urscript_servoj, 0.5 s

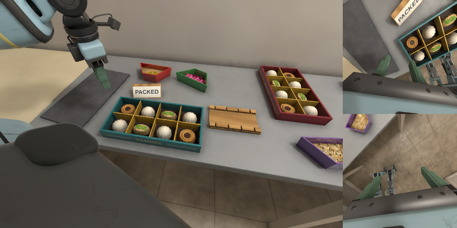R joints 157 65 -90 110 -62 115 -129, 396 -345 274, 0 0 -100, 0 -100 0, 110. L joints -22 95 70 117 101 -103 13, 389 441 133, 0 0 -100, -35 -94 0, 51. Torso joints 365. Base. Camera 193 46 405, 55 39 -74, 58 -81 0
servoj([2.7450, 1.1345, -1.5709, 1.9162, -1.0801, 2.0090, -2.2468]) # right
rq_move(0) # right
servoj([-0.3918, 1.6629, 1.2155, 2.0500, 1.7627, -1.8024, 0.2313]) # left
rq_move(137) # left
set_torso([0.365])
set_base([0.000, 0.000, 0.0000])

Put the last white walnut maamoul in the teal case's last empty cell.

servoj([-0.4696, 1.7048, 1.3151, 1.7705, 1.6997, -1.8635, -0.0021]) # left
